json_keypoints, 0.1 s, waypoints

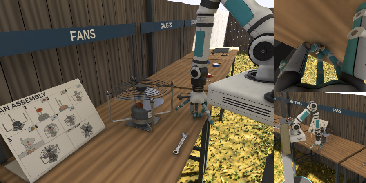R 370 -4 15, 0 0 -100, 8 -100 0, 13, tips 0 -14 147, 113 -37 129, 9 12 147, -9 12 147, -113 -37 129. Base. Camera -227 779 526, 78 -51 -35, -57 -82 -6
{"arm": {"points": [370.1, -3.6, 135.4, 368.8, 12.5, 15.3, 371.5, -20.6, 15.4], "thumb": [0.0, -14.4, 146.8], "index": [112.6, -36.5, 129.5], "middle": [8.6, 11.9, 147.2], "ring": [-8.7, 11.9, 147.2], "little": [-112.6, -36.8, 128.9]}, "base": [0.0, 0.0, 0.000]}

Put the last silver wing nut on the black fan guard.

{"arm": {"points": [370.1, -3.6, 135.4, 369.4, 6.0, 15.4, 371.2, -13.9, 15.4], "thumb": [0.0, -8.0, 143.3], "index": [108.6, -35.0, 133.0], "middle": [5.2, 7.0, 143.6], "ring": [-5.2, 7.5, 143.6], "little": [-108.6, -35.3, 132.9]}}
